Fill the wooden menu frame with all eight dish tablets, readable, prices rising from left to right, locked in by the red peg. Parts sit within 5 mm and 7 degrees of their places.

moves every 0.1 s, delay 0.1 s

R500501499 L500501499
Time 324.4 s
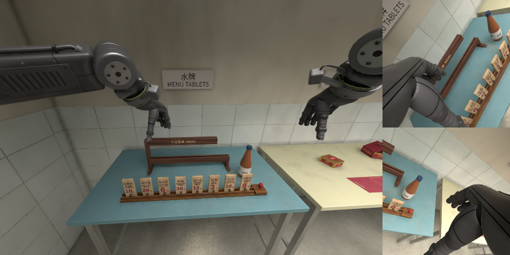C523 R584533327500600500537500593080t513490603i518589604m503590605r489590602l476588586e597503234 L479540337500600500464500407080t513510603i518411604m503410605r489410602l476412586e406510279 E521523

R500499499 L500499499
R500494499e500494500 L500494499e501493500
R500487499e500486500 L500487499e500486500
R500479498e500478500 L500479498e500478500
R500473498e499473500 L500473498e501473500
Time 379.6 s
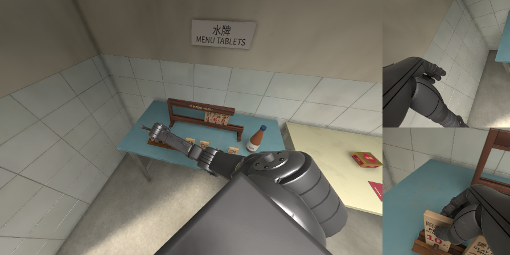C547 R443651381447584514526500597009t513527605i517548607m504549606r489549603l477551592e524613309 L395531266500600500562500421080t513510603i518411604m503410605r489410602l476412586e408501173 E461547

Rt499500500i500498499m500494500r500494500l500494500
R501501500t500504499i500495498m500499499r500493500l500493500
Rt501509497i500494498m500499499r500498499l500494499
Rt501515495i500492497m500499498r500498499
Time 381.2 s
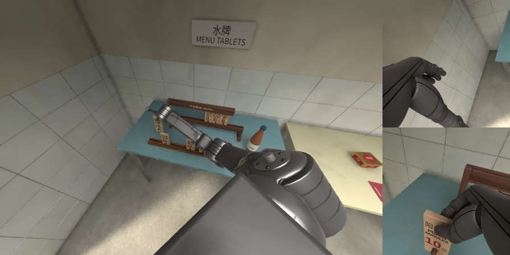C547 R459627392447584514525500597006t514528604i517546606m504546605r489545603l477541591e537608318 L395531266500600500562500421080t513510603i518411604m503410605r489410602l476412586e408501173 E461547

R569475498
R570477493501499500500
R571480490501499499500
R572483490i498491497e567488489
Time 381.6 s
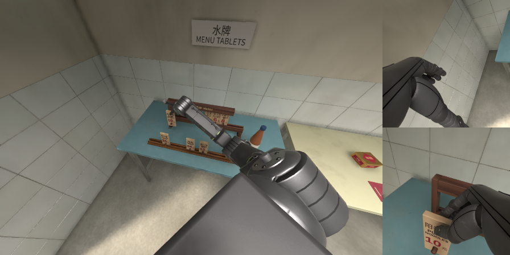C547 R480619392447584514524499597006t513527605i519545606m503546605r489545603l477541591e557608317 L395531266500600500562500421080t513510603i518411604m503410605r489410602l476412586e408501173 E461547

R572485489501499499500
R573488489
R573490489
R573492489501499500500
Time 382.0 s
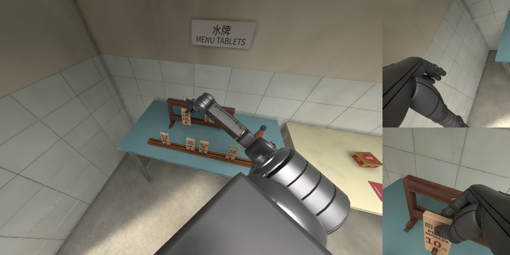C547 R503614389447584515523497597006t513527605i518546607m503546605r489545603l477541591e578602311 L394531266500600500562500421080t513510603i518411604m503410605r489410602l476412586e408501173 E461547

R573495489
R573498489501499500500
R574501489501499499500
R574504489
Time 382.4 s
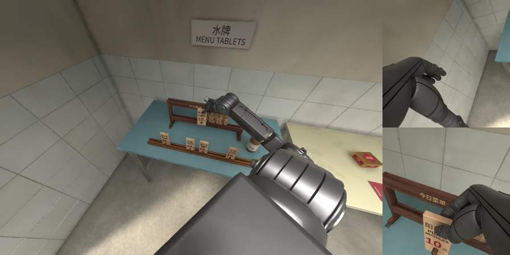C547 R526612386447583515522497597006t513527605i518546607m503546605r489545603l477541591e593598299 L394531266500600500562500421080t513510603i518411604m503410605r489410602l476412586e408501173 E461547

R575508489501499499500
R575511490
R575515490
R575518490
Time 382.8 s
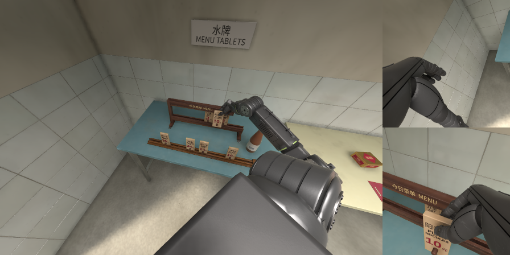C547 R549614383447584515520496598006t513527605i518546607m503546605r489545603l477541591e600597285 L394531266500600500562500421080t513510603i518411604m503410605r489410602l476412586e408501173 E461547

R571521497501500499500
R565523508501499499500r500497498
R554524523
R541524538
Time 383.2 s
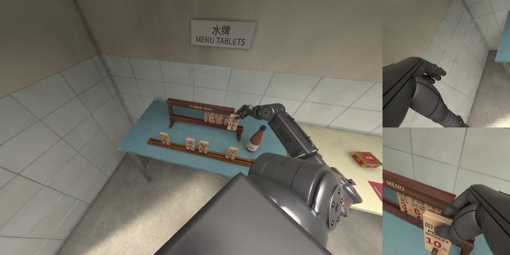C547 R571621383447584515519495598006t513527605i518546607m503546605r489545602l477541591e602596281 L394531266500600500562500421080t513510603i518411604m503410605r489410602l476412586e408501173 E461547

R527522545501500500500
R517518543
R509513533
R505507519
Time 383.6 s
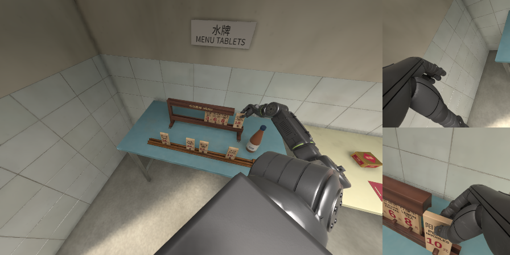C547 R580627395447583514518495598006t513527605i518546607m503546605r489544602l477541591e599594293 L394531266500600500562500421080t513510603i518411604m503410605r489410602l476412586e408501173 E461547

hold
hold
hold
hold
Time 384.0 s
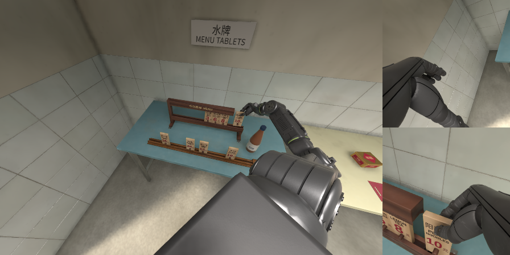C547 R581629399447584515519494598006t513527605i518546607m503546605r489544602l477541591e599594295 L394531266500600500562500421080t513510603i518411604m503410605r489410602l476412586e408501173 E461547

hold
hold
R499500499
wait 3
R499501499
R498502499501501502500
R497504499502502504500
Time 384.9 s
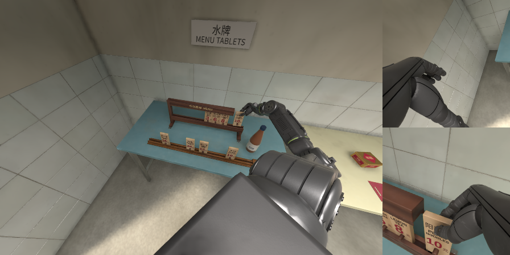C547 R580629399447584515519494598006t513527605i518546607m503546605r489544602l477541591e598594295 L394531266500600500562500421080t513510603i518411604m503410605r489410602l476412586e408501173 E461547

R496505499502503505500
R497504500
R498504500
R498506499t498514496i499490496m500499500r501498499
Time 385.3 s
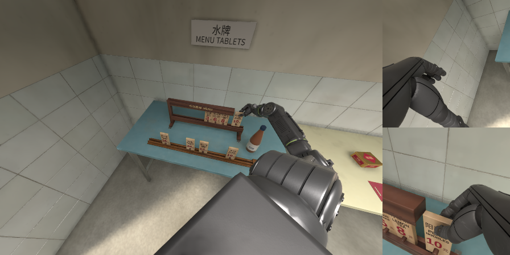C547 R579630399444581518522493597006t513527605i518546607m503546605r489544602l477541591e597596294 L394531266500600500562500421080t513510603i518411604m503410605r489410602l476412586e408501173 E461547

R498507499e501499500
R498508499
R499508500
R499508500
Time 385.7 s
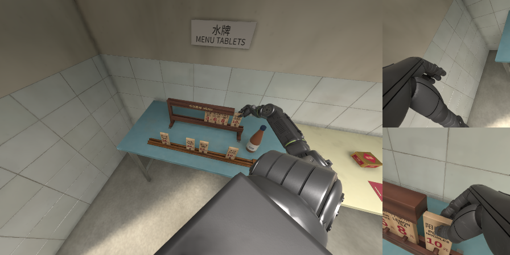C547 R579632399444581518522493597006t512527605i517546606m503546605r489545602l477541591e597596294 L394531266500600500562500421080t513510603i518411604m503410605r489410602l476412586e408501173 E461547

R498506500
R495503501
R494501501
R493500502
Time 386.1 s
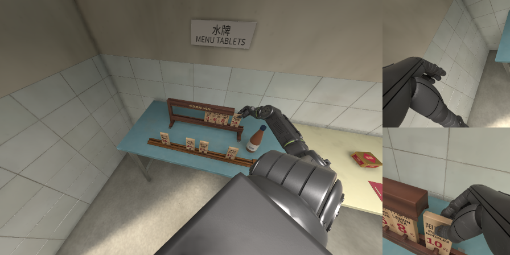C547 R577633400444581518522493597006t512527605i517546606m503546605r489545602l477541591e597597294 L394531266500600500562500421080t513510603i518411604m503410605r489410602l476412586e408501173 E461547

R493500502
R494500501
R496500500
hold
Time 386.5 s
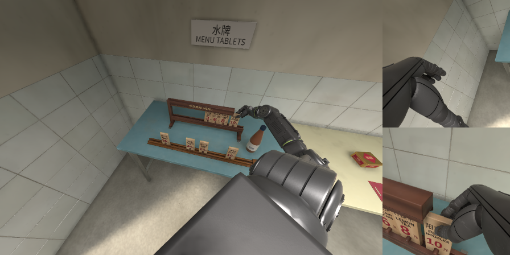C547 R575633400444581518522493597006t512527605i517546606m503546605r489545602l477541591e596597295 L394531266500600500562500421080t513510603i518411604m503410605r489410602l476412586e408501173 E461547

hold
hold
R498501500t500510497i500493498r500499499
R497501500t500504499i500497499m500499500r500499500
R497500500t500499500i500501500m500501500r500501500
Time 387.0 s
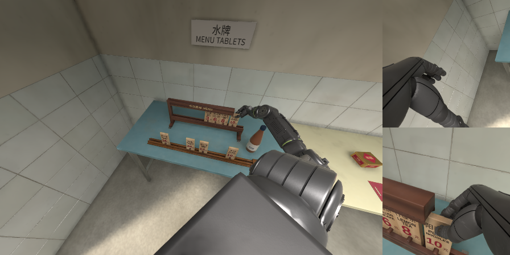C547 R575633400444581518522493597006t513527605i518546607m503547605r489545602l477541591e596597295 L394531266500600500562500421080t513510603i518411604m503410605r489410602l476412586e408501173 E461547

R498500500t500499500m500502500r500501500l500502500
R500500498t500498500i500502500m500503500r500502500l500503500
R503502497500501499500t500498500i500502500m500503500r500503500l500504500
R509507494498504496500t500495500i499507499m500506500r500507500l500508500
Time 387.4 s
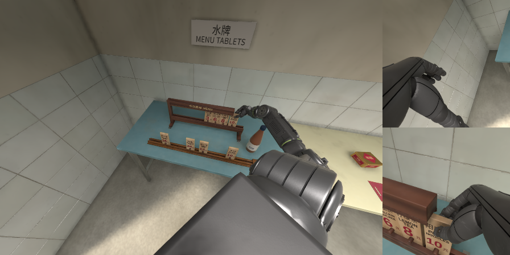C547 R575633400444581518522493597011t513525605i518548607m503549605r489547602l477544591e596597295 L394531266500600500562500421080t513510603i518411604m503410605r489410602l476412586e408501173 E461547

R516513492495509493500t500494500i500510499m500508500r500508500l500514500
R520515491493512489500t500497499i500508499r500508500
R520515492491515487500
R516512493491516486500r500503500l500504500
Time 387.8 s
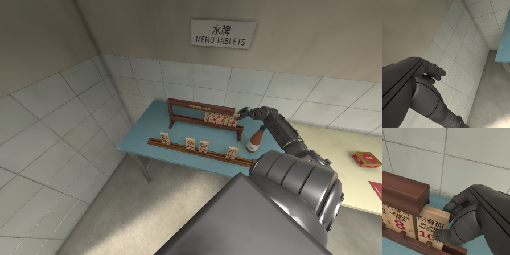C547 R579637398452586518530496595023t513520605i517557605m503556605r489556602l476556591e598596293 L394531266500600500562500421080t513510603i518411604m503410605r489410602l476412586e408501173 E461547

R513511493491517486500t500501500
R508511493491517486500
R503515492492516486500
R497520491494512489500
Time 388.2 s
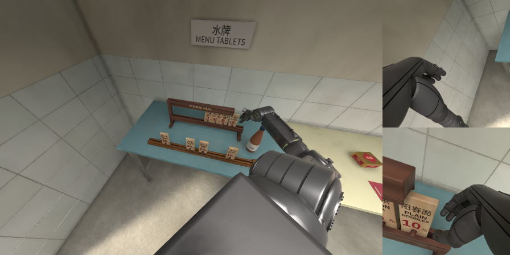C547 R584642396471594516549500587023t513521604i517558605m503557605r489557602l476559591e597596294 L394531266500600500562500421080t513510603i518411604m503410605r489410602l476412586e408501173 E461547

R491523491
R483520494500502500500
R475514499503498506500
R470509504506494512500
